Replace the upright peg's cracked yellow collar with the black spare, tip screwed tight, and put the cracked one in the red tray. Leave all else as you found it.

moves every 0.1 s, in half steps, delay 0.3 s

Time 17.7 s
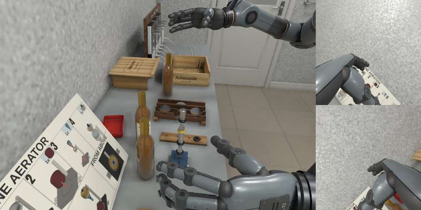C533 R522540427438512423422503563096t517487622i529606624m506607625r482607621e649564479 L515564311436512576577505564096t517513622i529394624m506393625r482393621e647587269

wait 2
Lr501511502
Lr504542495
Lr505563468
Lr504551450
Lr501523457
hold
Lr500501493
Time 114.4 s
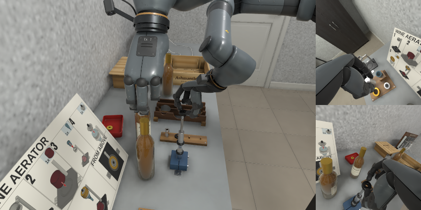C533 R521600391477597489455500589010t517527608i525564610m506545564r486542556e559527456 L492562346502598517511482598011t516468623i525440625m506440625r486457556e560488303

hold
hold
hold
R500502500503500501500
R502504499504500505500
R502504499508500510500
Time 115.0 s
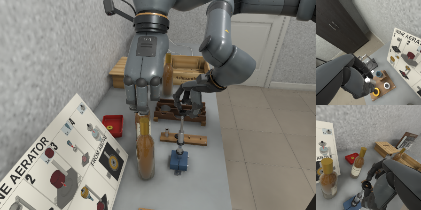C533 R520600391477597489455500589010t517527608i525564610m506545564r486542556e559527456 L492562346502598517511482598011t516468623i525440625m506440625r486457556e560488303

R501506497513500512500
R501508497513500512500e483492472
R499510498507500508500e487486477
R500510500503500503500e493490486
R502510499e494492489
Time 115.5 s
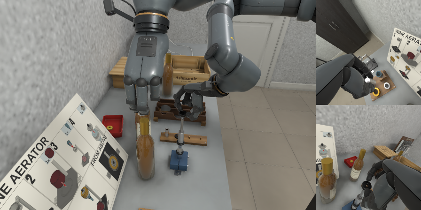C533 R520601391470595496455490589010t517527608i525564610m506545564r486542556e557528452 L492562346502598517511483598011t516468623i525440625m506440625r486457556e560488303

R500510500i500492496e495494493
R500508500e495492493
R500506500e496492495
hold
R502500499
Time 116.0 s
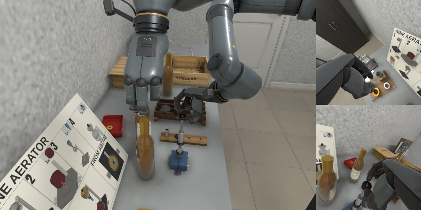C533 R520604391468595498455486588010t518527608i525564610m506545564r486542556e555525448 L492562346502598517511483598011t516468623i525440625m506440625r486457556e560488303

hold
hold
R500500500 Lm500503499
R500502500
R500508500
R500516500
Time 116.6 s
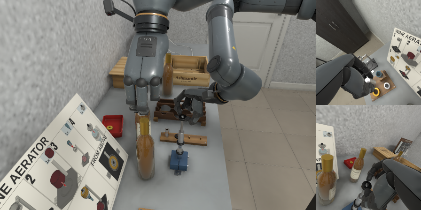C533 R520604391467595498455486588010t518527608i525564610m506545564r486542556e555524447 L492562346502598517511482598011t516468623i525440625m506440624r486457556e560488303

R500524500
R500530500
R500532500
R502530499
R502530499
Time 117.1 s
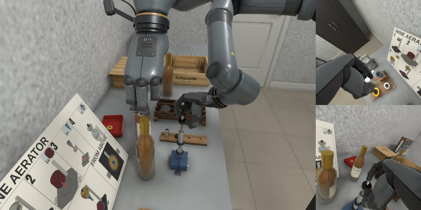C533 R520609391468595498455486588010t518527608i525564610m506545564r486542556e555526447 L492562346502598517511482598011t516468623i525440625m506440624r486457556e560488303

R500528500
R500518500
R500510500
hold
R502502499
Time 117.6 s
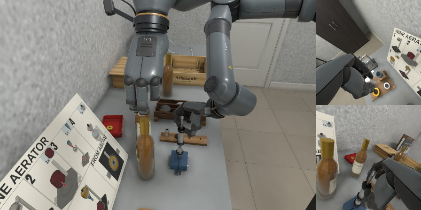C533 R520617391468595498455486588010t518527608i525564610m506545564r486542556e554531445 L492562346502598517511482598011t516468623i525440625m506440624r486457556e560488303

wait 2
Rt500503499i499494497
Rt500501500i500498499
R500502500t500499500i500501500
Rt500498500
Rt500497500i500502500
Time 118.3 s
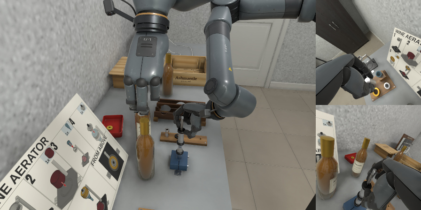C533 R520617391467594498455486588010t518527608i525564609m506545564r486542556e554532444 L492562346502598517511482598011t516468623i525440625m506440624r486457556e560488303

Rt500497500i500503500
Rt500495500i501508500m500500502r500499502
Rt500494500i501509500m500499505r500499505
Ri501506500m500500506r500500506
Rt500498500m500500506r500499506
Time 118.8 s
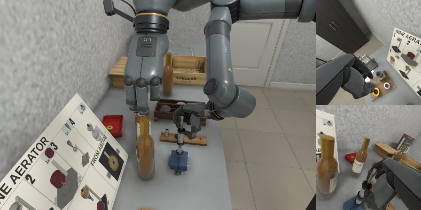C533 R520618391468595498455486588015t517524608i526567609m506545564r486542556e554532444 L492562346502598517511482598011t516468623i525440625m506440624r486457556e560488303

R500498500m500500506r500499505
R500486500r500499504
R500470500
R500454500m500500501
R502442499
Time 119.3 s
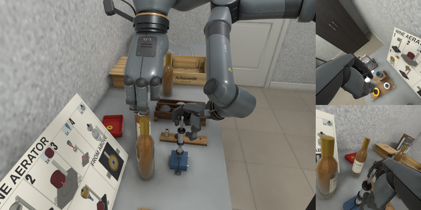C533 R520617391468595498455486588024t517519608i526574609m506544573r487540565e554532444 L492562346502598517511482598011t516468623i525440625m506440624r486457556e560488303

R502438499
R499438504
R492448524
R486460543
R487474545
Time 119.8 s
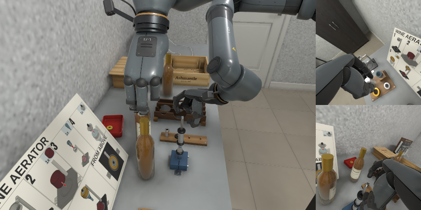C533 R520603391467595498455487588024t517519608i526574609m506544575r487540566e555524447 L492562346502598517511482598011t516468623i525440625m506440624r486457556e560488303

R490488536
R494496517
hold
R501500497
hold
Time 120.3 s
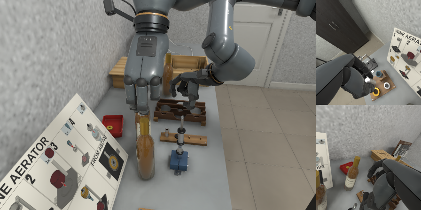C533 R517595401468595498455487588024t517519608i526574609m506544575r487540566e560517456 L492562346502598517511483598011t516468623i525440625m506440624r486457556e560488303

hold
R501500502
R501500502
R501500502
R501500502
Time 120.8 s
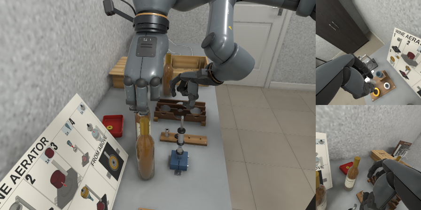C533 R517595401468595498455486588024t517519608i526574609m506544575r487540566e560517457 L492562346502598517511482598011t516468623i525440625m506440624r486457556e560488303

hold
hold
Lt503490497
Rt500498504i500503505m500500505
Rt500491512i501513513m500505523
Rt500478515i502525514m500529543
